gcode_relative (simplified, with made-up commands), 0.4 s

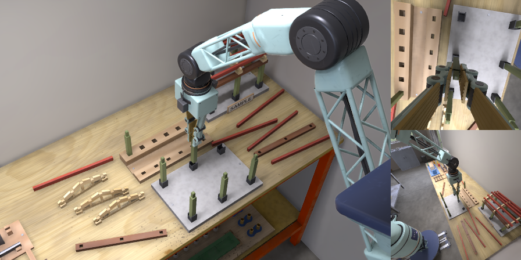R 750 90 171, 0 0 -100, -100 0 0, 14. Base. Camera -61 730 1379, 52 -41 -75, -60 -80 3

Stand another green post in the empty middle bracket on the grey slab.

G91 G1 X0.4 Y0.2 Z-8.4 A0.0 B0.0 C0.0 S0.0
